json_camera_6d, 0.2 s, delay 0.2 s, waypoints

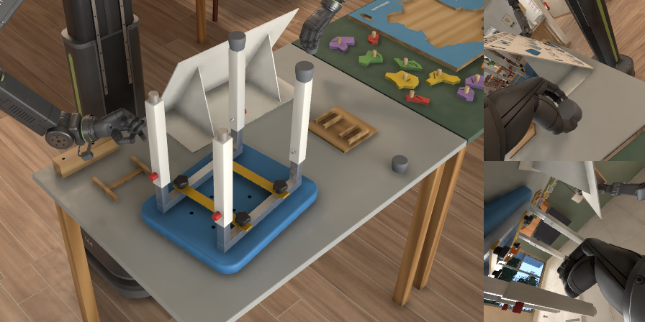R -231 -53 1609, 77 44 -46, 62 -68 38, 0, tips 18 37 67, 15 40 105, 5 37 63, -8 34 56, -18 33 50. L 211 -358 2087, 0 75 66, 80 -40 46, 35, tips 13 -16 104, 17 -63 105, 3 -63 105, -11 -57 102, -23 -58 92. Base. Camera 1203, 1 -75 -66
{"right": {"position": [-0.231, -0.053, 1.609], "rotation": [0.142, 0.582, 0.801, 0.623, -0.681, 0.385], "gripper": 0.000, "thumb": [0.018, 0.037, 0.067], "index": [0.015, 0.040, 0.105], "middle": [0.005, 0.037, 0.063], "ring": [-0.008, 0.034, 0.056], "little": [-0.018, 0.033, 0.050]}, "left": {"position": [0.211, -0.358, 2.087], "rotation": [-0.604, -0.527, 0.597, 0.797, -0.396, 0.456], "gripper": 0.035, "thumb": [0.013, -0.016, 0.104], "index": [0.017, -0.063, 0.105], "middle": [0.003, -0.063, 0.105], "ring": [-0.011, -0.057, 0.102], "little": [-0.023, -0.058, 0.092]}, "base": [0.000, 0.000, 0.000]}

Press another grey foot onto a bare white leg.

{"right": {"position": [-0.231, -0.053, 1.609], "rotation": [0.142, 0.583, 0.800, 0.623, -0.681, 0.385], "gripper": 0.000, "thumb": [0.017, 0.037, 0.068], "index": [0.015, 0.040, 0.105], "middle": [0.005, 0.036, 0.063], "ring": [-0.008, 0.033, 0.056], "little": [-0.018, 0.033, 0.050]}, "left": {"position": [0.223, -0.361, 1.968], "rotation": [-0.604, -0.531, 0.594, 0.797, -0.394, 0.458], "gripper": 0.021, "thumb": [0.014, -0.033, 0.100], "index": [0.017, -0.052, 0.103], "middle": [0.003, -0.056, 0.103], "ring": [-0.011, -0.057, 0.102], "little": [-0.023, -0.058, 0.092]}, "base": [0.000, 0.000, 0.000]}
